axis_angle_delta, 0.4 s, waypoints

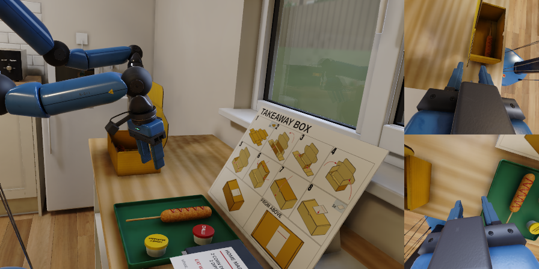R 569 -275 108, 23 12 -96, 44 -90 -1, 46. L 624 229 196, 0 -64 -77, -100 -2 2, 39. Base. Camera 373 -1097 417, 37 89 -26, 93 -36 7

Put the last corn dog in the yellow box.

right position: 4.9 -14.8 -2.6; rotation: -0.02 0.01 -1.00 25.7
left position: 0.0 0.0 0.0
base: 0.0 0.0 0.0
